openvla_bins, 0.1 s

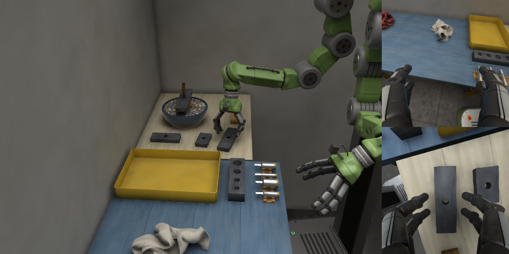R 162 18 1562, -4 95 31, -94 -14 32, 64, tips 18 -40 146, 18 40 146, -18 40 147, -18 -40 147. L 340 177 1034, -74 59 33, -3 -51 86, 126, tips 18 74 147, 18 -74 147, -18 -74 147, -18 74 147. Base. Camera 856, -4 -86 -50

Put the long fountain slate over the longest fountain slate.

128 134 132 128 128 128 128 128 129 128 128 127 128 128 127 128 128 129 128 128 128 128 128 128 128 255 128 128 128 128 128 128 128 128 128 128 128 128 128 128 128
